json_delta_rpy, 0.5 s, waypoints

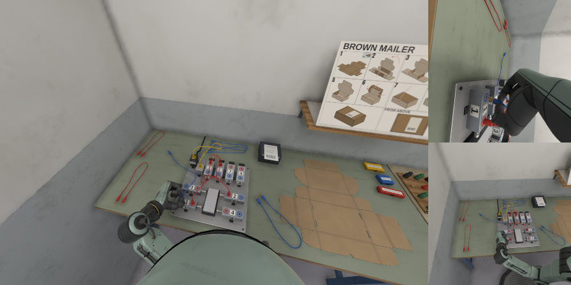R 402 184 83, 37 -66 -65, 87 50 -2, 0, tips 23 42 128, 25 66 131, 8 54 76, -13 52 68. Base. Head 7 46. Camera 110 9 755, 69 8 -72, 11 -99 0

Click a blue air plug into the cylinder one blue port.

{"arm": {"position": {"x": 1.2, "y": -1.0, "z": -9.7}, "rotation": {"roll": 0.1, "pitch": -0.1, "yaw": 0.1}, "thumb": {"thumb_x": 2.7, "thumb_y": 21.8, "thumb_z": -12.6}, "index": {"index_x": 4.9, "index_y": -22.0, "index_z": -16.5}, "middle": {"middle_x": 0.0, "middle_y": -0.4, "middle_z": 0.2}, "ring": {"ring_x": 0.1, "ring_y": -0.8, "ring_z": 0.5}}}
